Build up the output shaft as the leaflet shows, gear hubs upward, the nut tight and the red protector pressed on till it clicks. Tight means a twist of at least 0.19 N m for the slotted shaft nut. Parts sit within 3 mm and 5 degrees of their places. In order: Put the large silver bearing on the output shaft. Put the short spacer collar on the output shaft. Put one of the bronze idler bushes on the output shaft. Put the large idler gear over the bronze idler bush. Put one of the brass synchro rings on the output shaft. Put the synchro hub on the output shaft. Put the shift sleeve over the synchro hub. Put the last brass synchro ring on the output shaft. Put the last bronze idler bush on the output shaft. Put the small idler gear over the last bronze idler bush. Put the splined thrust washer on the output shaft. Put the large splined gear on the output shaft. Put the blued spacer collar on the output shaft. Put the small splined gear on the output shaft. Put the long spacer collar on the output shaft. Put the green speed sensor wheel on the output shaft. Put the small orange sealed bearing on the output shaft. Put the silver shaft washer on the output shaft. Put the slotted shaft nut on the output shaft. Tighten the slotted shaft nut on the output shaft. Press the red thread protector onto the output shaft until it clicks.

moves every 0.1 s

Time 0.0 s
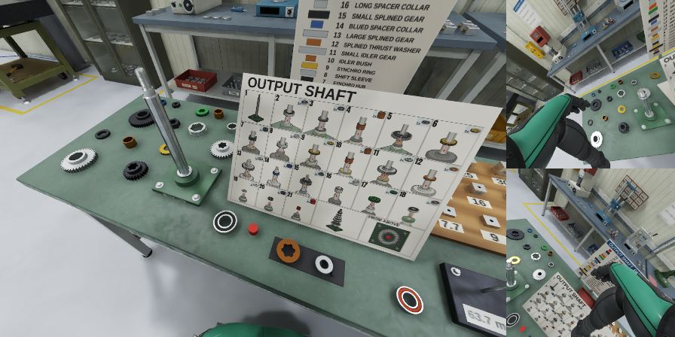C548 R510479315500600500511500599096t515488623i521606624m504606625r487607622l472604602e569485267 L411497318500600500489500401096t515512623i521394624m504394625r487393622l472396602e379519258

hold
B500502499
B500506496
B499513492
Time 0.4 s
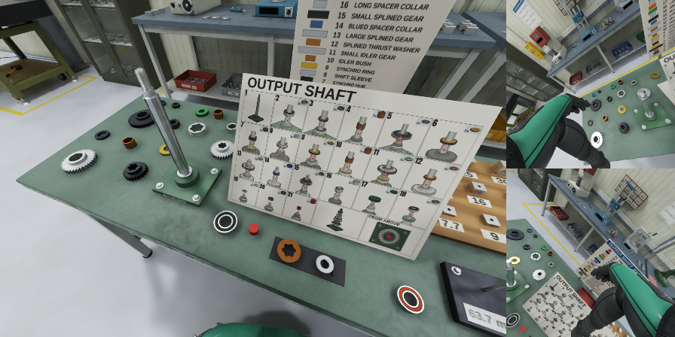C548 R510479315500600500511500599096t515488623i521606624m504606625r487607622l472604602e569485268 L411497318500600500489500401096t515512623i521394624m504394625r487393622l472396602e379519257

R498500500 L498500500 B498519487
B498526483
B498532479
B498538475
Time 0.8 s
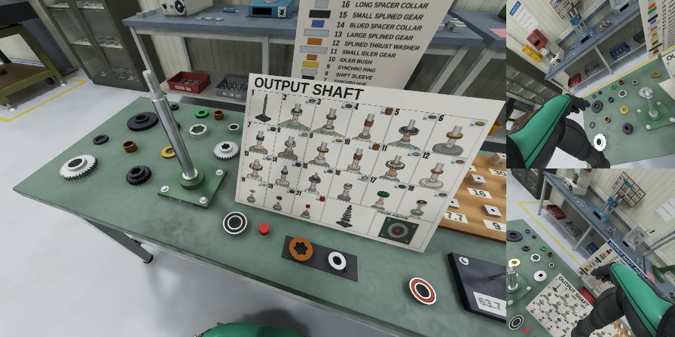C548 R510479315500600500511500599096t515488623i521606624m504606625r487607622l472604602e570485268 L411497318500600500489500401096t515512623i521394624m504394625r487393622l472396602e380519257

B498543471
B498548468
B497552466
B497555464
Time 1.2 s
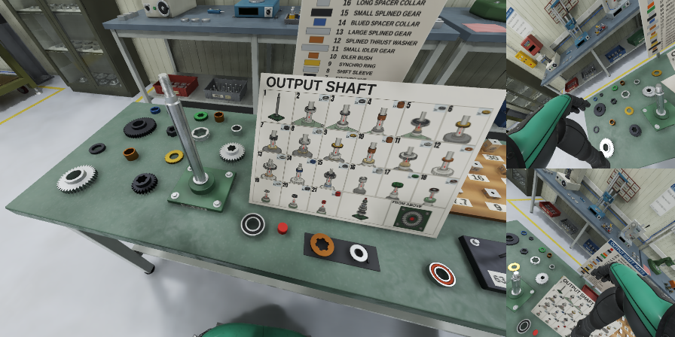C548 R510479315500600500511500599096t515488623i521606624m504606625r487607622l472604602e571485268 L411497318500600500489500401096t515512623i521394624m504394625r487393622l472396602e381519256

B497558462
B497560460
B497561460
B498561459
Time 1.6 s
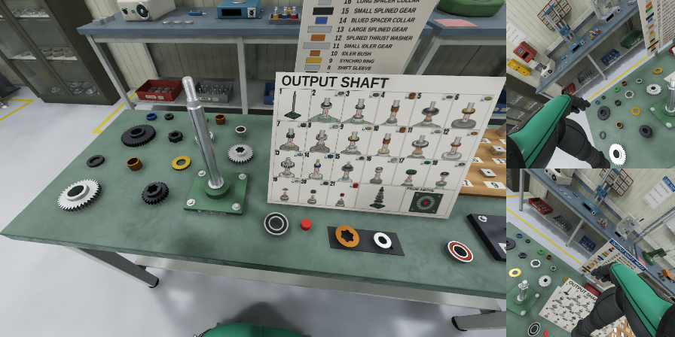C548 R510479315500600500511500599096t515488623i521606624m504606625r487607622l472604602e571485268 L411497318500600500489500401096t515512623i521394624m504394625r487393622l472396602e381519256

B498561459
B497561460
B497559462
B497556463
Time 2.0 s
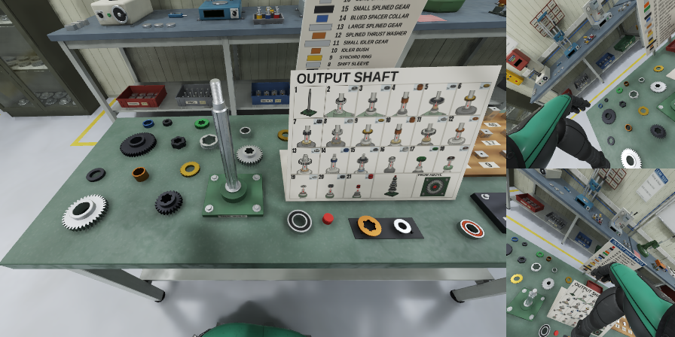C548 R510479315500600500511500599096t515488623i521606624m504606625r487607622l472604602e571485268 L411497318500600500489500401096t515512623i521394624m504394625r487393622l472396602e382519256

B497553465
B497549468
B498544471
B498539474
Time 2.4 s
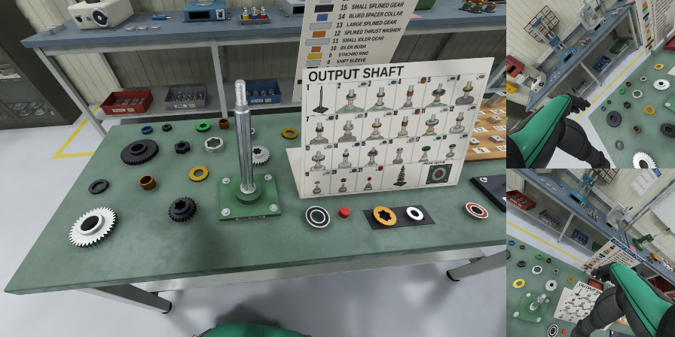C548 R510479315500600500511500599096t515488623i521606624m504606625r487607622l472604602e571485268 L411497318500600500489500401096t515512623i521394624m504394625r487393622l472396602e381519257

B498534477
B498528481
B498522486
B499515490
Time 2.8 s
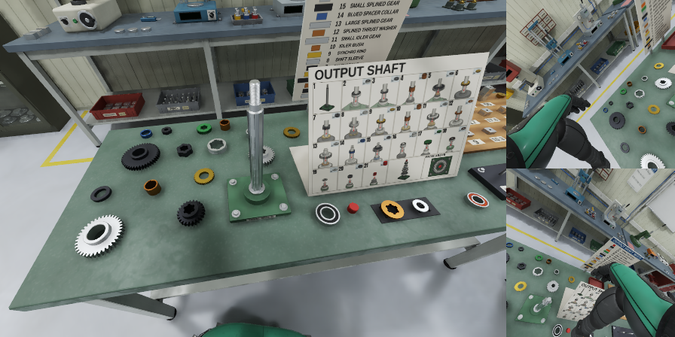C548 R510479315500600500511500599096t515488623i521606624m504606625r487607622l472604602e570485268 L411497318500600500489500401096t515512623i521394624m504394625r487393622l472396602e380519257

B500508495
hold
hold
hold
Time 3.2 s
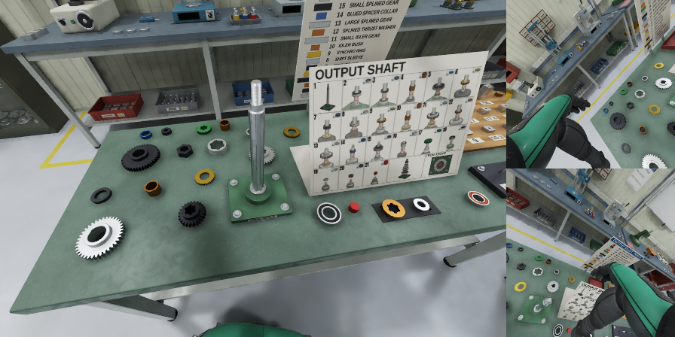C548 R510479315500600500511500599096t515488623i521606624m504606625r487607622l472604602e569485267 L411497318500600500489500401096t515512623i521394624m504394625r487393622l472396602e379519258

hold
hold
hold
hold
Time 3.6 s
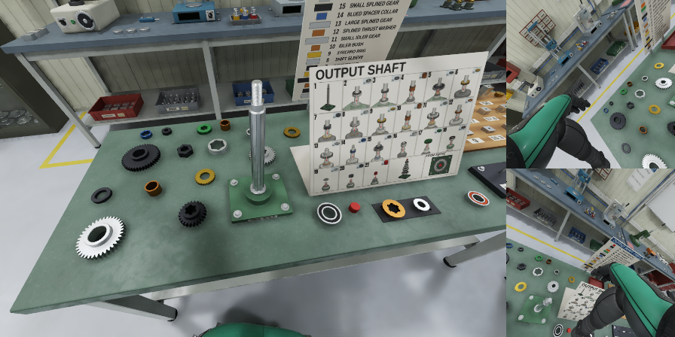C548 R510479315500600500511500599096t515488623i521606624m504606625r487607622l472604602e569485267 L411497318500600500489500401096t515512623i521394624m504394625r487393622l472396602e379519258

hold
Lm500501500
Li498500500m500515500r500508501l500501501
Li496500500m500547485r500538496l502520507
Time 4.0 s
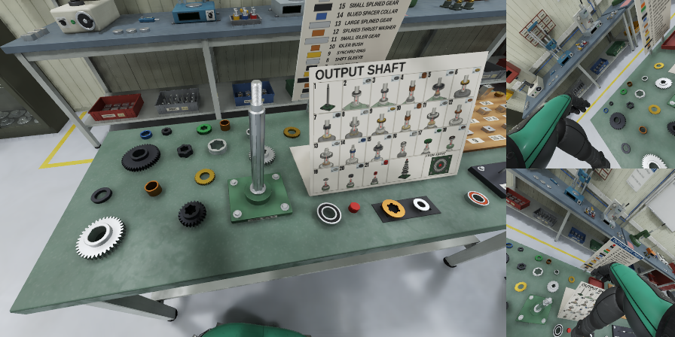C548 R510479315500600500511500599096t515488623i521606624m504606625r487607622l472604602e569485267 L411497318500600500489500401096t515512623i520394624m504405625r487399622l472397603e379519258

Li495500500m501554465r502562471l505552498
Lm502540454r502552451l507562471
Li498500500m502516466r503524452l505539452
Ll502512465
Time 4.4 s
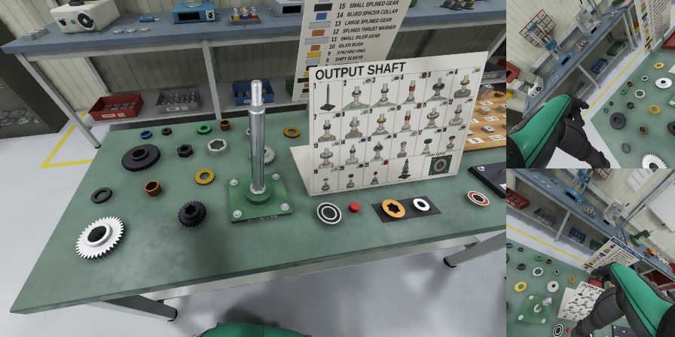C548 R510479315500600500511500599096t515488623i521606624m504606625r487607622l472604602e569485267 L411497318500600500489500401071t515512623i516395624m506456577r490460571l479463569e379519258

Lm501501495l500499484
hold
R505501500500500501500 L505500499500501500500t500499500i500501500m500500499r500500499l500499497
R514503500501500504500e520502495 L514501498500502499500
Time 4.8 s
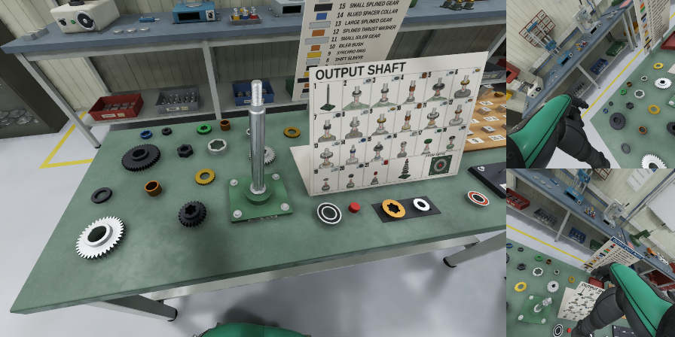C548 R511480315499600500511500599096t515488623i521606624m504606625r487607622l472604602e570485267 L412497317500600500488500401070t515511623i515396624m506456575r490460566l478461560e379519258

R529506501501500508500e539504488 L528502497500504498500t500496501i500503501
R544508502501500512500e555508480 L542503495500506497500t500498501i500501501
R555510502501500516500e563517477 L552504493499507497500t500497501i500503501
R560512502502500517500e562528477 L557505493499507496500
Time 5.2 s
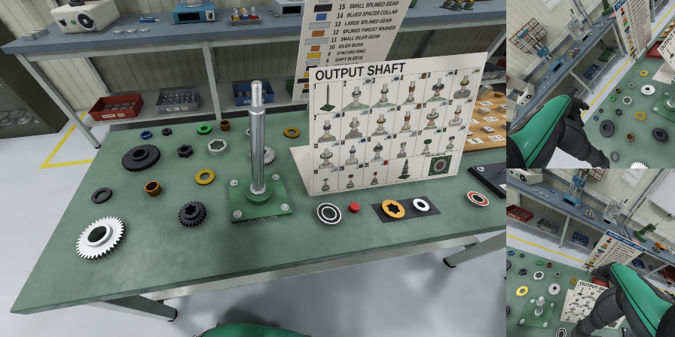C548 R528483316482598502511500599096t515488623i521606624m504606625r487607622l472604602e590489261 L430499315504600499480500402065t515508624i515400626m506456574r490460566l478461560e381519261

R560513503502500517500 L558505493499508496500t500497500
R560513504501500517500 L557505493499508496500t500490502i500506501m500500499r500500499l501500499
R559512503501500517500 L556504493499508495500t500498500i500498499m500501500r499500500l501500500
R560513502502500517500 L557505493498508495500t500498500i500498499r500500501e517493520
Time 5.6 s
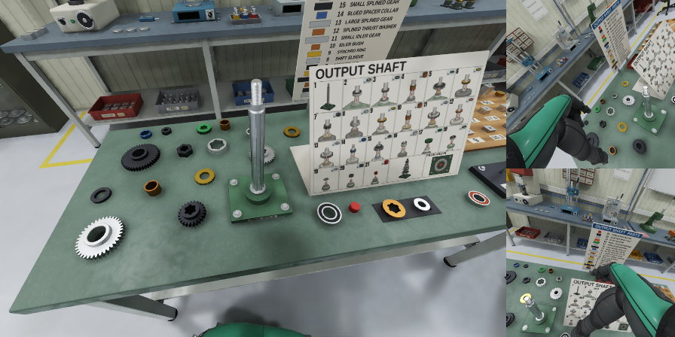C548 R551488317459591504511500599096t515488623i521606624m504606625r487607622l472604602e610504251 L453500312510600497469500405056t515503625i516407627m506457574r490460566l479461560e387516269

R558513502502500516500 L557505493498508496500t500499499r500500501e518493520
R556512502501500515500 L557506493499508496500t500497499
R547510502501500513500 L557509494499506495500t500496499i500502498m500499500
R534508502501500509500 L556512496498504495500t500492501i500501500m500499499r500500499l500500499
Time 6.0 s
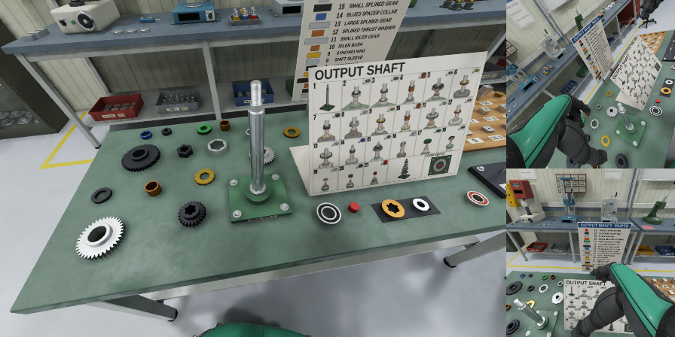C548 R572493318441581506511500599096t515488623i521606624m504606625r487607622l472604602e621516239 L477504309514599494460500408051t515499624i516408627m506457574r490460566l479461560e395514278

R519505501501500505500 L555514497498502495500t500481501i500514501m500500497r500500497l500500497
R507502501 L553518498498500495500t500499500i500497499m500500501r499500500l500501500e526498519
R501500500 L552523499498498495500t500503499i500498498m500500501r500500501l500500501e524499516
L550527500498495495500t500504499i500491498
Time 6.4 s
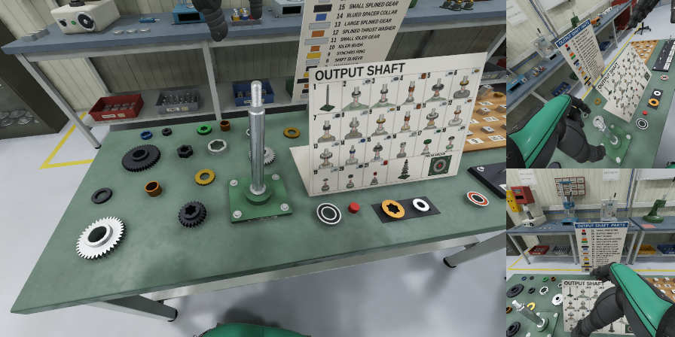C548 R575494318439579507511500599096t515488623i521606624m504606625r487607622l472604602e622519237 L499512309520598491461499408046t515494624i515409626m506456574r490460566l479461560e406513286

L548531502499492494500t500488500i500507501m500500498r500500499l500500499
L545534504499489494500t500501500i500502500m500500501r500500501l501500500
L542539505499486494500m500500501r500500501
L538542507499483494500r500500501
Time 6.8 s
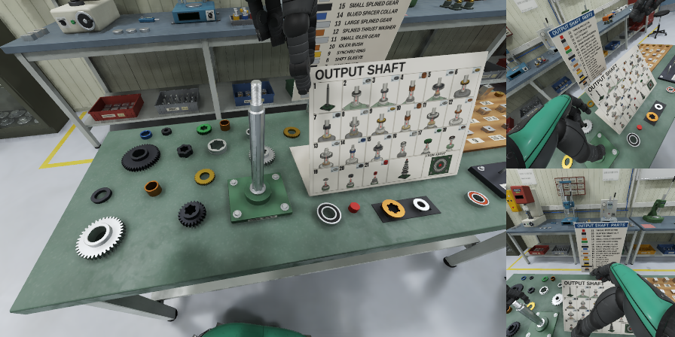C548 R575494318439579507511500599096t515488623i521606624m504606625r487607622l472604602e622519237 L518527310529596493477500403044t515493624i515411626m506456574r490460566l479461560e417515292

L535544507499482494500t499500500
L532546507499481494500t500492500i500505500m500500498r500500498l500500499e526508510
L530548506500480494500t500501500i499500500m499500500r500500499l499500500
L528550505501480494500t500499500i499502500m499500500
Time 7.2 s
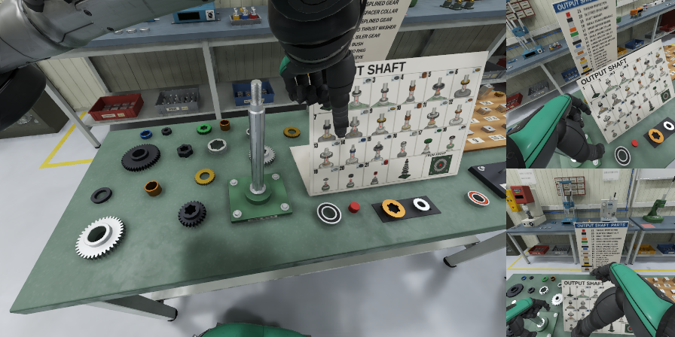C548 R575494318439579507511500599096t515488623i521606624m504606625r487607622l472604602e622519237 L531546313537593501503500400042t515491625i515412626m506456574r490460565l478461559e428518297

L525551502501481493500t500505500i500499500m500500501r500500501
L522553499501481492500l501500500
L516555493502483491500e524524505
L508556486503485491500e518526503
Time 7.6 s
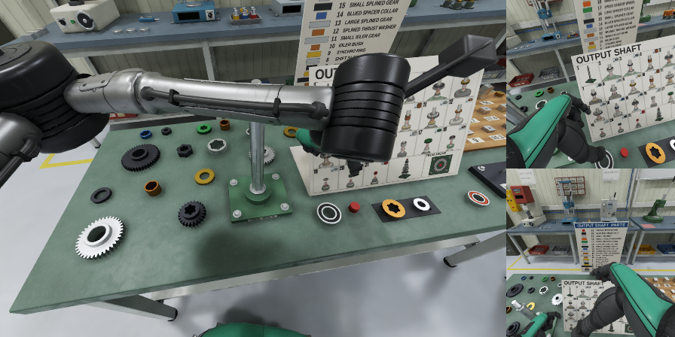C548 R575493318439579507511500599096t515488623i521606624m504606625r487607622l472604602e622519237 L539567312546588513527500404045t515494625i515412626m506456574r490460566l479461560e440527300

L500554481503488490500e510528501
L494551478503491490500e505530499
L491548479503494492500e501528499
L491545482503495494500e502526498
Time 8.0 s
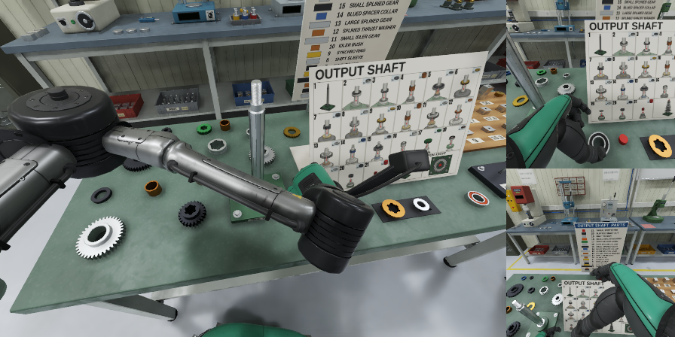C548 R575493318439579507511500599096t515488623i521606624m504606625r487607622l472604602e622519237 L537588304554581522538500408045t515494625i515412626m506456574r490460566l479461560e442539300

L495539488502497496500e502521498
L498529494e501520497
L499519497500500499500e499517497
Le499510498
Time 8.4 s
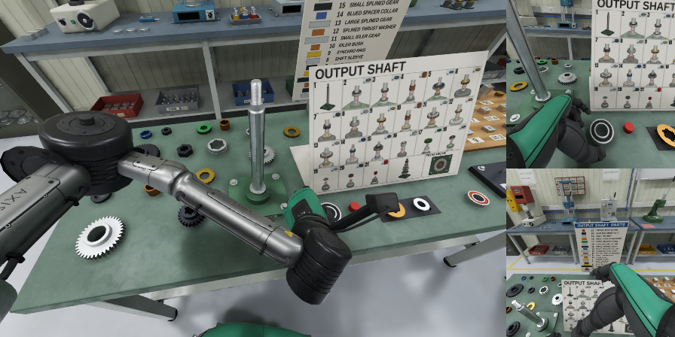C548 R575493318439579507511500599096t515488623i521606624m504606625r487607622l472604602e622519237 L536598302557579525540500408045t515494625i515412626m506456574r490460566l479461560e443547299

hold
hold
L500500500
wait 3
L501500500t500502500i500498500
L502501501e501507498
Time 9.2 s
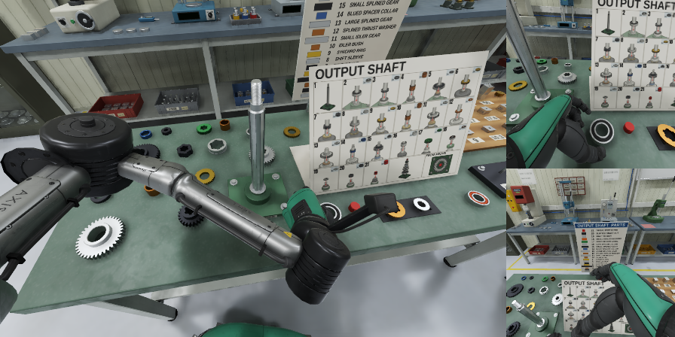C548 R575493318439579507511500599096t515488623i521606624m504606625r487607622l472604602e622519237 L537599302557579524540500408045t515495625i515411626m506456574r490460566l479461560e442548299

L504503502t500502500e501511497
L504503502500499500500e502512497
L504503502e502511497
L504503502e502512497
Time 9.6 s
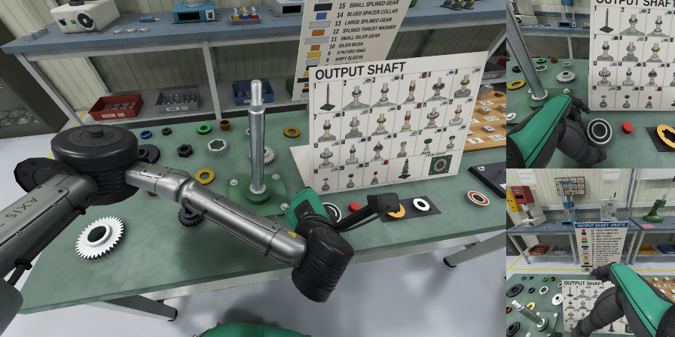C548 R575494318439579507511500599096t515488623i521606624m504606625r487607622l472604602e622519237 L538600303556579525541500409048t515496625i515410626m506456574r490460566l479461560e443553298

L504503502e501511497
L504503502e502511496
L504502502e502511496
L504503501501500500500e502511496
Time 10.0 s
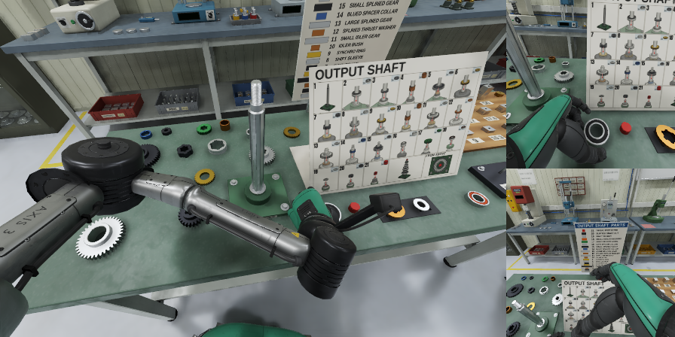C548 R575493318439579507511500599096t515488623i521606624m504606625r487607622l472604602e622519237 L540601304556579525541500409048t515496625i515410626m506456574r490460566l479461560e444557296

L503503501e502511496
L503503502e501510496
L502504501e501509496
L501504500
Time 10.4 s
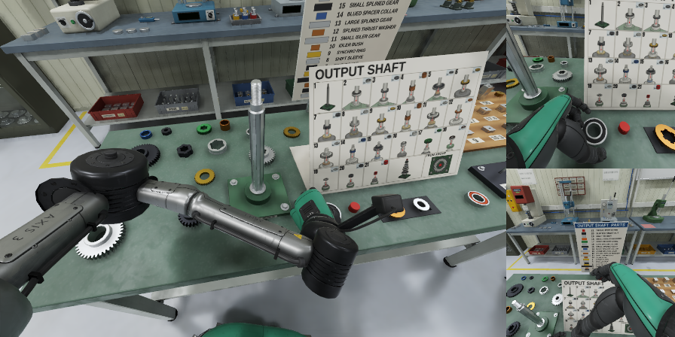C548 R575494318439579507511500599096t515488623i521606624m504606625r487607622l472604602e622519237 L541603304556579525541500409048t515496625i515410626m506456574r490460566l479461560e444561295

L500504500500500500500
L500505500
L500505500
L500504500
